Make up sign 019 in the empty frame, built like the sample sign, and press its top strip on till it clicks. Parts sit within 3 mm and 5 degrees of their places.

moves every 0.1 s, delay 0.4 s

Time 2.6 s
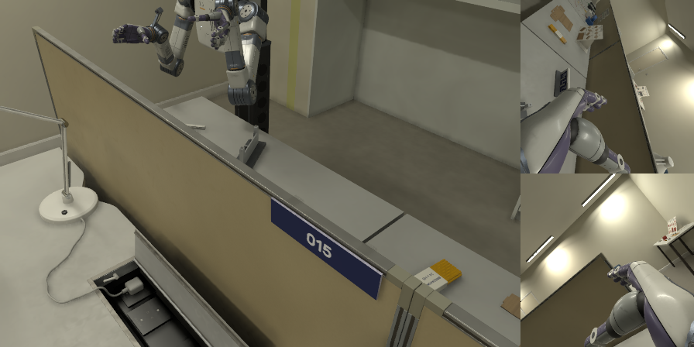C534 R370641684519501402408465482096t515488623i521606624m504606625r487607622l472604602e383711793 L450607606430498428431474567096t515512623i521394624m504394625r487393622l472396602e478684655

hold
B500503500
B500510500
B500521500
B501533500
B501543500
B500551500
B500558499
B501564499
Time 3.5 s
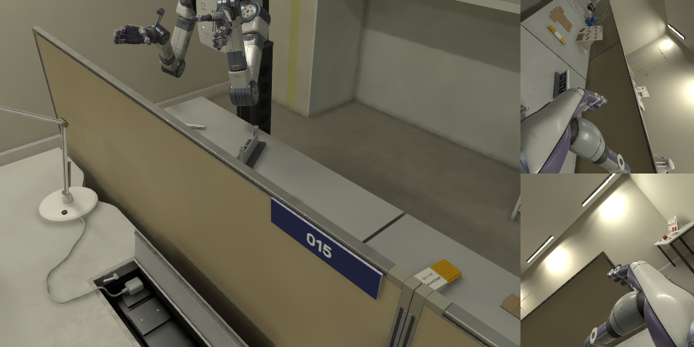C534 R374641679519500402408465482096t515488623i521606624m504606625r487607622l472604602e388711787 L455607601430498428431474567096t515512623i521394624m504394625r487393622l472396602e483684649

B501568499
B501571500
B501572500
B501570500
B501566500
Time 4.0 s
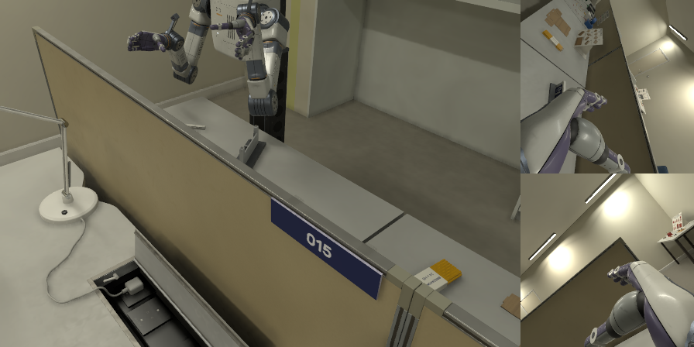C534 R397641653519501402408465482096t515488623i521606624m504606625r487607622l472604602e408711765 L477607575430498428431474568096t515512623i521394624m504394625r487393622l472396602e503684626

B500562499
B500556499
B501547500
B501539500
B500529500
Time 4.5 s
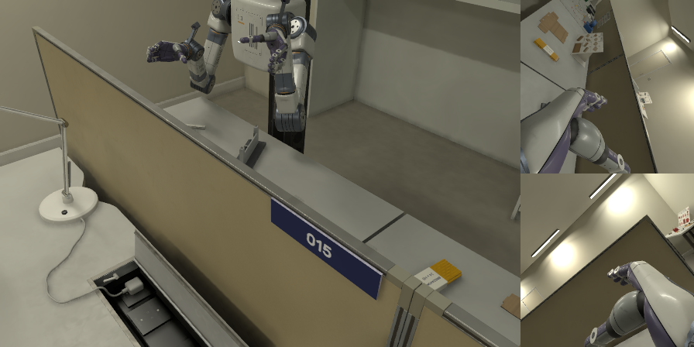C534 R420641627519501402408465482096t515488623i521606624m504606625r487607622l472604602e432711738 L500608549430498429431474568096t515512623i521394624m504394625r487393622l472396602e527684600

B500518500
B500508500
hold
hold
hold
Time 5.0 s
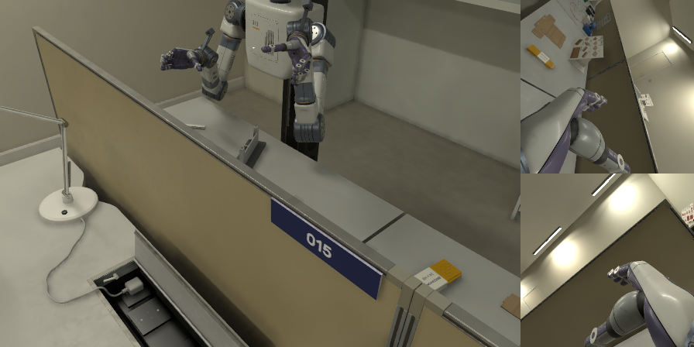C534 R431641615519501402408465482096t515488623i521606624m504606625r487607622l472604602e444711724 L511608537430498429431473568096t515512623i521394624m504394625r487393622l472396602e539684586

hold
hold
hold
hold
B500502500
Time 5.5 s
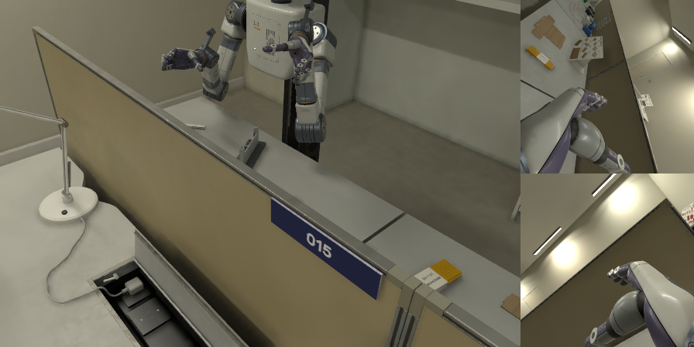C534 R431641616519501402408465482096t515488623i521606624m504606625r487607622l472604602e444711724 L511607537430498428431474568096t515512623i521394624m504394625r487393622l472396602e539684585

B500508500
B500518500
B500529500
B501539500
B501547501
B500555501
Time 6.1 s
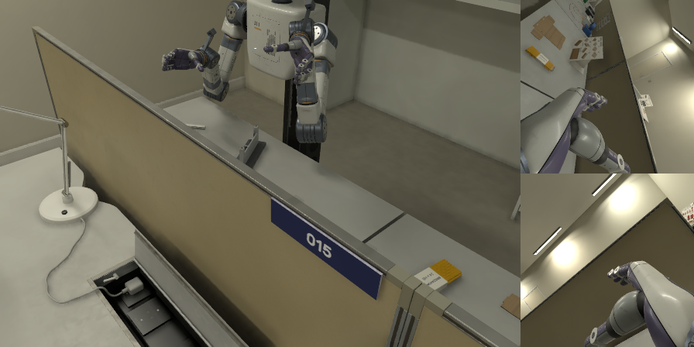C534 R433641613519500402408465482096t515488623i521606624m504606625r487607622l472604602e447711722 L513607534430498428431474568096t515512623i521394624m504394625r487393622l472396602e541684583

B500560500
B501565500
B501570500
B501572501
B501573501
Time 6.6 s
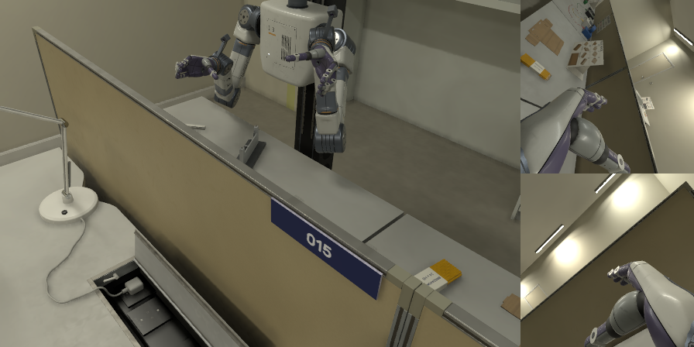C534 R450641595519501402408465482096t515488623i521606624m504606625r487607622l472604602e463711703 L530607516430498428431474568096t515512623i521394624m504394625r487393622l472396602e558684564

B501572500
B501569500
B501567500
B500562501
B500556500
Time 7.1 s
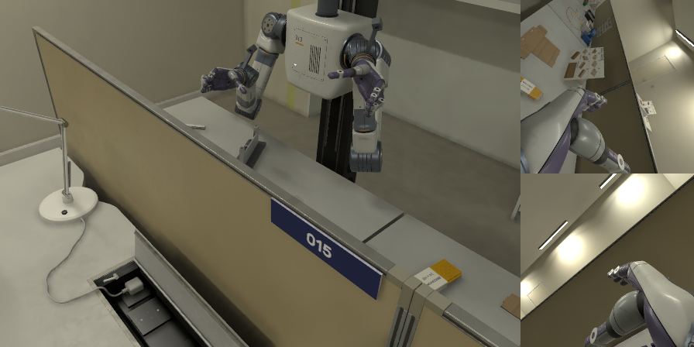C534 R475641566519501402408465482096t515488623i521606624m504606625r487607622l472604602e488711675 L555607488430498428431474567096t515512623i521394624m504394625r487393622l472396602e583684537

B501548500
B501540500
B500532501
B500522500
B500512500
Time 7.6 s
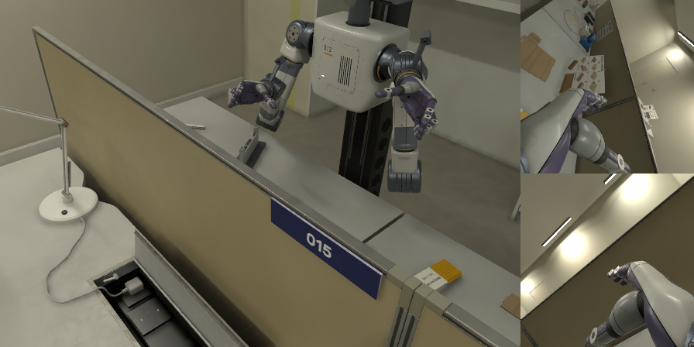C534 R497641542519501402408465482096t515488623i521606624m504606625r487607622l472604602e508711652 L577608463430498428431473568096t515512623i521394624m504394625r487393622l472396602e603684514

hold
hold
hold
hold
hold
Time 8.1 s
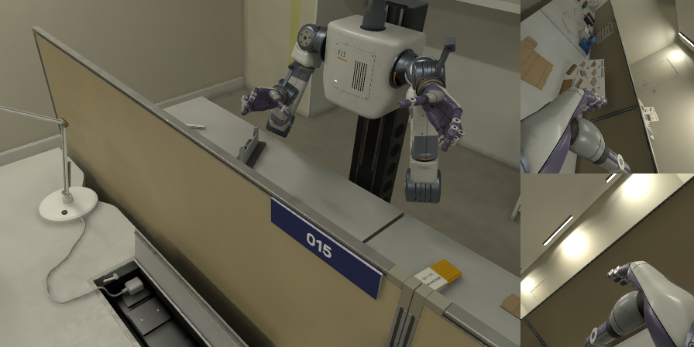C534 R502641535519501402408465482096t515488623i521606624m504606625r487607622l472604602e515711644 L583608457430498428431474567096t515512623i521394624m504394625r487393622l472396602e610684506

hold
hold
R493503506501500500500t500505501i500495501m500494500r500494500l500496502e487497511
R484507513503500501500t500512501i500488501m500488500r500488500l500491505e478494523
R471513523505501502500i500486501m500488500r500488500l500492504e469490539
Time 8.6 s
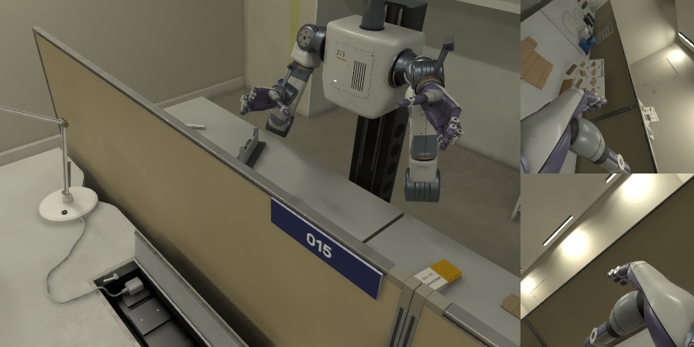C534 R502641536519501402408465482096t515488623i521606624m504606625r487607622l472604602e515711644 L582607458430498428431474567096t515512623i521394624m504394625r487393622l472396602e610684506

R463517529507501502500t500513500i500488500m500488500r500488500l500494503e467486549
R458520533510501503500t500512500i500489500m500488500r500488500l501492503e461478558
R456521532512501504500t500513500i500489500m500488500r500488500l501492503e460469559
R457521527516501505500t500513500i500489500m500488500r500488500l500490502
R460521521519502506500t500512500i500489500m500488500r500488500l500487500
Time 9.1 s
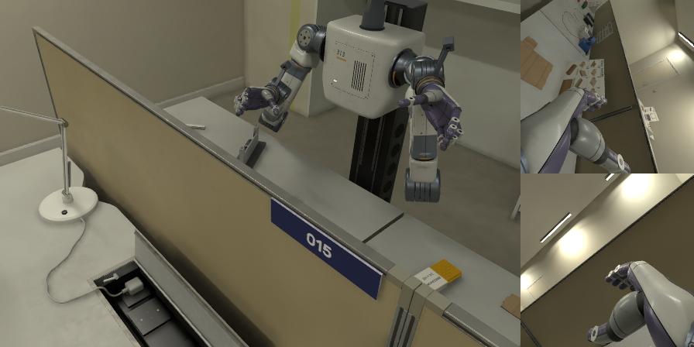C534 R491647545518508402409465480072t515503624i521589626m504591625r488591622l472595607e505707657 L582607458430498428431474568096t515512623i521394624m504394625r487393622l472396602e610684506

R467518512520502507500t500510500i500488500m500488500r500488500
R475516505521502507500t500509500i500487500m500488500r500488500l500491499
R483512498521502507500t500509500i500494500m500495500r500495500l500489500
R487510493521502507500t500504500i500495500m500495500r500495500l500494500
R491508489520502507500t500503500m500497500l500495500
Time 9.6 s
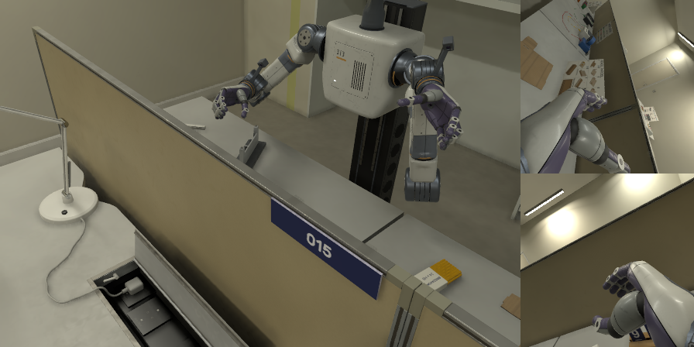C534 R472657556514537408411464472036t515521624i521572626m504572625r488572622l473578609e487690680 L582607458430498428431474567096t515512623i521394624m504394625r487393622l472396602e610684506

R493508487521502506500i500497499m500499499l500497500
R495507486521501506500t501511497i500493498m500497499
R495507485521501507500t500504499i500498499m500499499
R495507485520502507500t501509498i500496499m500497500
R495508484520502507500t501512496i500494498m500496499e488484461
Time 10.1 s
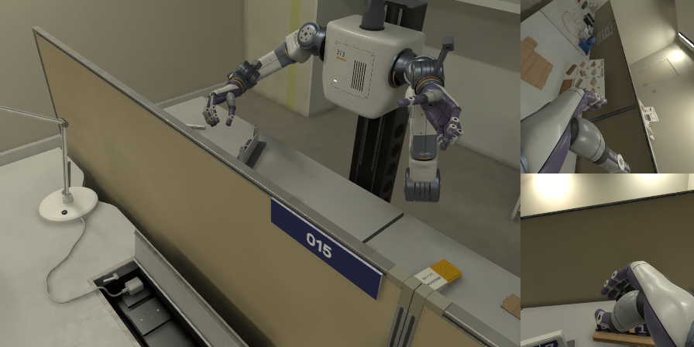C534 R467663553506567426414467462022t515527624i521564625m504566625r488566622l472568609e475678674 L582607458431498428431474567096t515512623i521394624m504394625r487393622l472396602e610684506

R495508484520502506500t500498501i500502501m500501501
R495508484521502507500t499492503i500506502m500502501
R496509485521502507500t499489503i500507502
R495509485521502507500e495479462
R495509485520502506500e497477463
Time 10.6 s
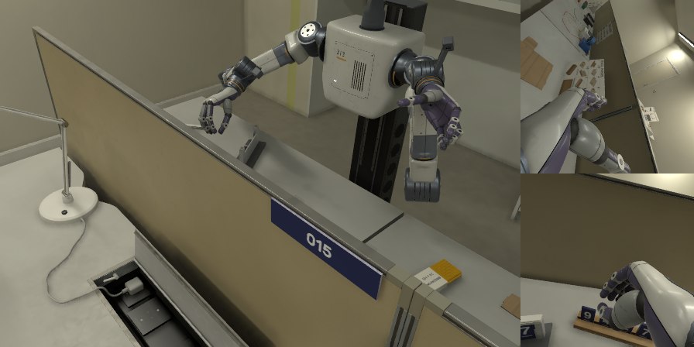C534 R463668547497588453415473454009t516537622i521559624m504563625r488565622l473567609e468671655 L582607458431498428431474567096t515512623i521394624m504394625r487393622l472396602e610684506

R494508484520502506500
R495509484520501507500
R495510484520501507500
R495510485520502507500
R495510484520502507500
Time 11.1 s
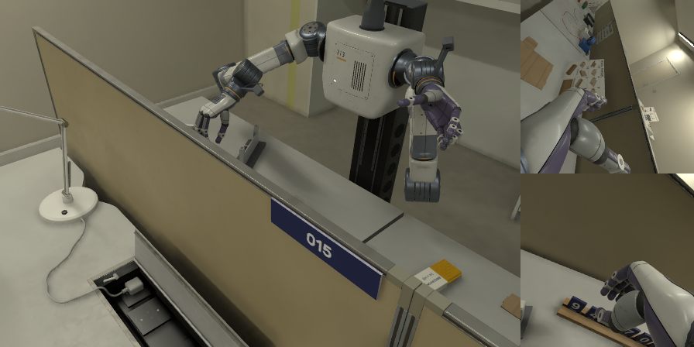C534 R460672541487598483416480449020t515529624i521564625m504565625r488565622l473567609e466662637 L582607458431498428431474567096t515512623i521394624m504394625r487393622l472396602e610684506

R495510484520502507500
R495511484521502507500
R495511485521502507500
R495513485520502506500
R495523487517501506500
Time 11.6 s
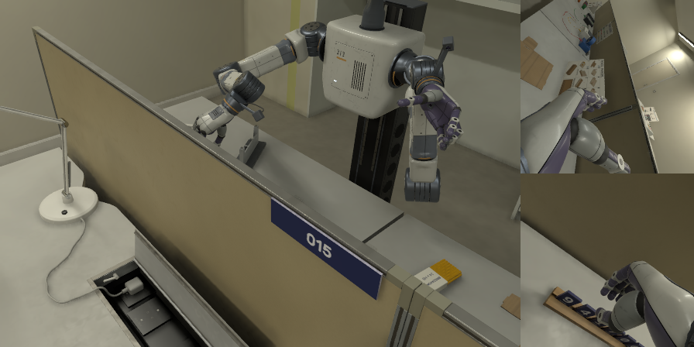C534 R457678534476595521416491446020t515529624i521564625m504565625r488565622l473567609e470654619 L582607458431498428431474567096t515512623i521394624m504394625r487393622l472396602e610684506

R496532489514501505500
R498535493509500503500e515508486
R499528497e508508493
R500516499e502505500
R500506501
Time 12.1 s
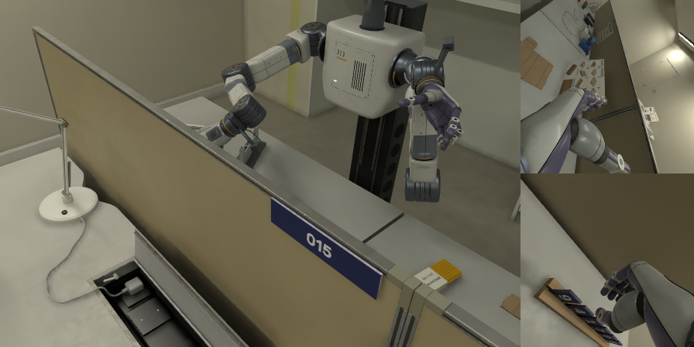C534 R454686530470583547415499447020t515529624i521564625m504565625r488565622l473567609e479651602 L582607458431498428431474567096t515512623i521394624m504394625r487393622l472396602e610684506

hold
hold
hold
R501509500
R501517500
